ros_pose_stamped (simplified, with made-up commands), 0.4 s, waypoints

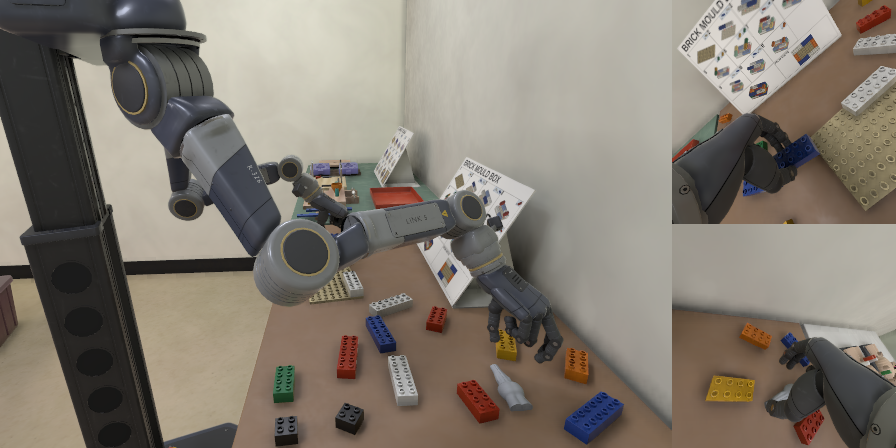R 566 -410 59, 0 0 -100, 46 -89 0, 58, tips 15 10 125, 24 83 125, 6 83 125, -10 40 66, -22 39 59. L 458 155 66, 0 0 -100, -93 36 0, 25, tips 15 -26 124, 24 -66 125, 6 -66 125, -10 -42 56, -22 -42 51. Base. Camera 97 -820 465, 33 89 -32, 93 -36 -3
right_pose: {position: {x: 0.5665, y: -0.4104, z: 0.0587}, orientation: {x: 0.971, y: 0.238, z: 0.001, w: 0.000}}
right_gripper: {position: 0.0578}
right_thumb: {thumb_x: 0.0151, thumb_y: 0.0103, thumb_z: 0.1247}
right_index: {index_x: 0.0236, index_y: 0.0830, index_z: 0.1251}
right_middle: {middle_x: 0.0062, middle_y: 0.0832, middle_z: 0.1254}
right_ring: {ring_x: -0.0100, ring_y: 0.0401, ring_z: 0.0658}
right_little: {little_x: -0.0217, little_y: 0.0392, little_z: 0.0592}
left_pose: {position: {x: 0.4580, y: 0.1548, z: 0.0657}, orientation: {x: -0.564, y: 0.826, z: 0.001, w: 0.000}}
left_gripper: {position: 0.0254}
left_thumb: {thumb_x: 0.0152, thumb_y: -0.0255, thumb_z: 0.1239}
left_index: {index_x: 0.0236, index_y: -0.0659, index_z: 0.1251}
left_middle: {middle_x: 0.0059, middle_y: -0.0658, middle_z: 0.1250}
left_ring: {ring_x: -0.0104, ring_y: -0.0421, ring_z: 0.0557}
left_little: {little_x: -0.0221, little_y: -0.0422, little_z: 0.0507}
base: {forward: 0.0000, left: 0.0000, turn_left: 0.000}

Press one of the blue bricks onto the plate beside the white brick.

right_pose: {position: {x: 0.5897, y: -0.4932, z: 0.0563}, orientation: {x: 0.990, y: 0.141, z: 0.002, w: 0.003}}
right_gripper: {position: 0.0581}
right_thumb: {thumb_x: 0.0152, thumb_y: 0.0100, thumb_z: 0.1247}
right_index: {index_x: 0.0236, index_y: 0.0832, index_z: 0.1251}
right_middle: {middle_x: 0.0061, middle_y: 0.0832, middle_z: 0.1253}
right_ring: {ring_x: -0.0100, ring_y: 0.0401, ring_z: 0.0652}
right_little: {little_x: -0.0211, little_y: 0.0390, little_z: 0.0584}
left_pose: {position: {x: 0.4568, y: 0.0826, z: 0.0633}, orientation: {x: -0.620, y: 0.785, z: 0.000, w: 0.002}}
left_gripper: {position: 0.0109}
left_thumb: {thumb_x: 0.0190, thumb_y: -0.0592, thumb_z: 0.1102}
left_index: {index_x: 0.0214, index_y: -0.0489, index_z: 0.1190}
left_middle: {middle_x: 0.0052, middle_y: -0.0497, middle_z: 0.1178}
left_ring: {ring_x: -0.0106, ring_y: -0.0424, ring_z: 0.0556}
left_little: {little_x: -0.0217, little_y: -0.0422, little_z: 0.0505}
base: {forward: 0.0000, left: 0.0001, turn_left: 0.000}
